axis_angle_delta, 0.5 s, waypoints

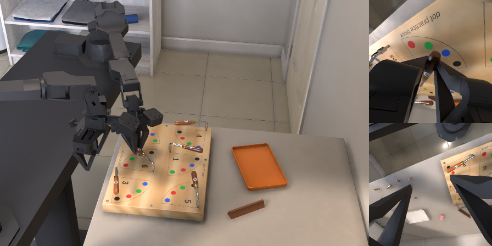R 339 -322 197, -2 -5 -100, -1 100 -5, 66. L 373 -83 33, 17 -29 -94, 55 82 -16, 12. Camera 742 -1190 1034, -16 78 -61, 97 22 3

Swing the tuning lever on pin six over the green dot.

right position: 0.0 0.0 0.0
left position: -1.0 -1.8 0.0; rotation: -0.36 0.26 0.90 17.1; gripper: 0.9
